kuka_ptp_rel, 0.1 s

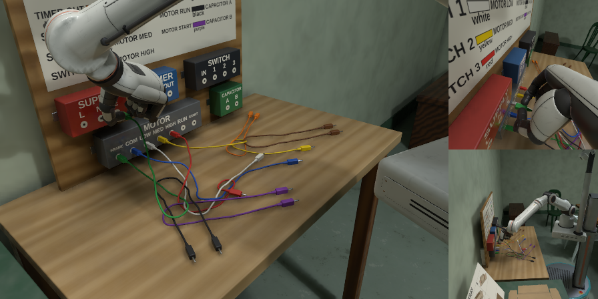R joints -57 55 63 160 -90 2, 615 499 158, 44 14 -89, 32 -95 1, 0, tips 25 51 154, 26 79 157, 9 64 88, -14 62 79, -32 60 72. Torso joints 576. Base. Camera -189 637 497, 79 -37 -48, -44 -90 -4

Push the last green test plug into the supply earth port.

PTP_REL {A1 0.12, A2 0.41, A3 -0.83, A4 0.15, A5 -0.26, A6 -0.28}
